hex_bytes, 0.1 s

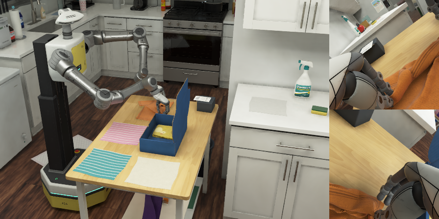R -21 1184 2306, -15 99 3, 96 15 -25, 17, tips 16 34 134, 25 67 135, 7 67 135, -11 66 132. L -30 1209 2532, 27 96 -7, -93 28 24, 0, tips 17 -40 135, 26 -54 136, 8 -55 137, -11 -51 131. Base. Camera 1245, 0 45 89, 100 0 0

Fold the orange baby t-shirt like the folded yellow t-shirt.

8057D482A8277F7802E307F179082D80D83A81A80081E812800835800800800800800800800FFF800800800800800800800800800800800800800800800
